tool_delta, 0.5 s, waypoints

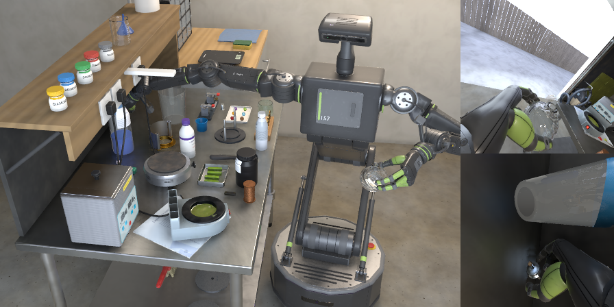R -500 1050 2062, -17 72 67, -88 19 -43, 31, tips 15 15 124, 15 78 125, 7 43 74, -10 40 66, -21 38 59. L 427 884 1287, -90 42 8, 9 0 100, 74, tips 15 1 124, 23 -88 126, 5 -89 126, -11 -43 56, -22 -41 51. Base. Camera 1873, -1 52 85, 100 2 0

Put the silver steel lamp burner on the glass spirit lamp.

R501501502500500500495t500505500i500495500m500500500r500500500l500500500 L500500499500500500485t503459495i498522498m500521497r500500500l500500500 B500500500
